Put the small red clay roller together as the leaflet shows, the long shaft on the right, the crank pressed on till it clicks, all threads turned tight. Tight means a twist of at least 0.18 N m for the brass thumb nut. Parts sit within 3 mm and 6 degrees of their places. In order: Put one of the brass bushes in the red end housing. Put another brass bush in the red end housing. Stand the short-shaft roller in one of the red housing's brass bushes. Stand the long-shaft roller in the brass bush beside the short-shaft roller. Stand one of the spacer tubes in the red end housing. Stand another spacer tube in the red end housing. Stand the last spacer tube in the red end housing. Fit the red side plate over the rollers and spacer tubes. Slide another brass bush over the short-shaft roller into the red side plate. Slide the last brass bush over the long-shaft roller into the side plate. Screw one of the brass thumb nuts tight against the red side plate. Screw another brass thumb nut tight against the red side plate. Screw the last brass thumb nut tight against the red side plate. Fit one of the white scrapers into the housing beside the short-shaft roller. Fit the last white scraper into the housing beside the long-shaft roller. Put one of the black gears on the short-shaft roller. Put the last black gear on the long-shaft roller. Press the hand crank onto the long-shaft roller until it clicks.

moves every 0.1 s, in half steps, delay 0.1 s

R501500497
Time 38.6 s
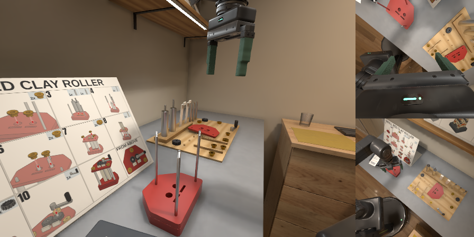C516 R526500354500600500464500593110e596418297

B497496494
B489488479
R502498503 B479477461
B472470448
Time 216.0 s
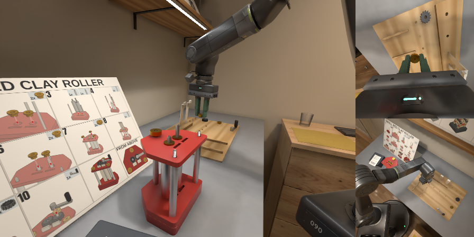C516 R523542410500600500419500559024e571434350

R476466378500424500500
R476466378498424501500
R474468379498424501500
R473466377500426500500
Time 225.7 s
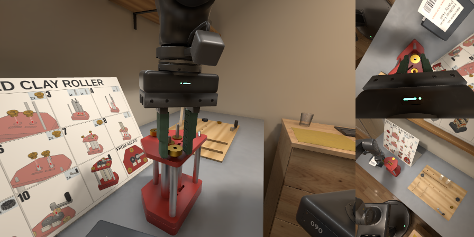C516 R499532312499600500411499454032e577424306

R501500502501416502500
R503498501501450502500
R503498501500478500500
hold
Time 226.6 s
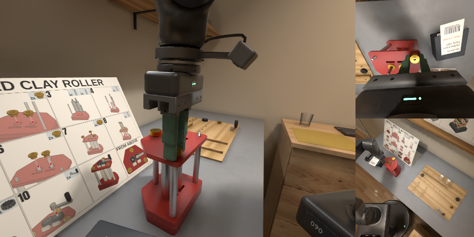C516 R498533312499600500455499411024e577424306

R503498501500610500500
R503498501500612500500
R503498501500612500500
R503498501500612500500
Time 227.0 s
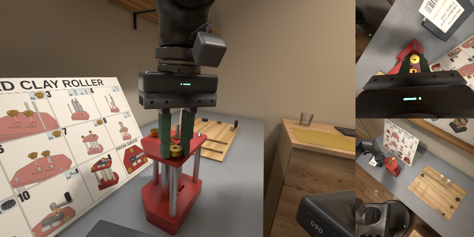C516 R498533312499600500404499471024e577424306

R503498501500610500500
R503498501498610501500
R503498501498612501500
R503498501498612501500
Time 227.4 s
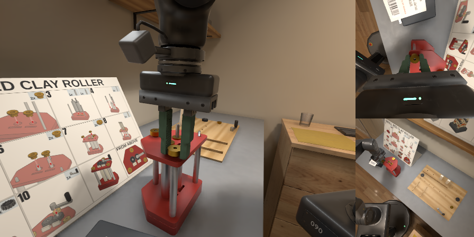C516 R499533312499600500414499550024e577424306

R503498501500612500500
R503498501499612498500
R503498501497610499500
R503498501498610501500
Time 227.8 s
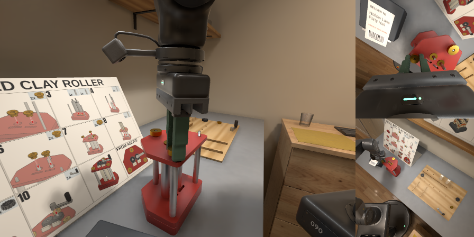C516 R499533312500600500479500598024e577424306

R501498502500612500500
R501498502500612500500
R501498502500612500500
R501498502500612500500
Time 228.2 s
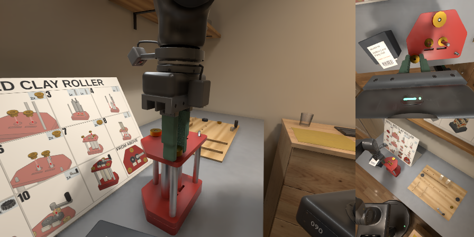C516 R499533312500600500558500582024e577424306

R501498502500610500500
R502498503500610500500
R502498503500612500500
R504498502500612500500
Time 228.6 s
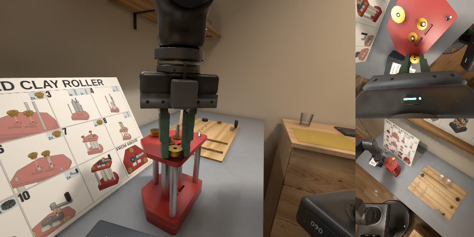C516 R498533312500600500599500513024e577424306

R504498502501612502500
R504498502500612500500
R504498502500610500500
R504498502500606500510
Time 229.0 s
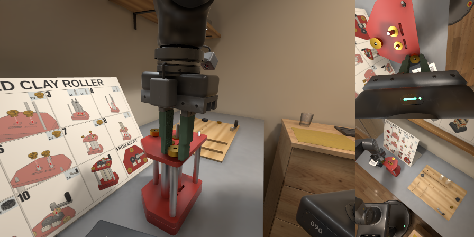C516 R498533312500600500576500436024e577424306

R504498502500580500508
R504498502500548500500
R504498502500522500500
hold
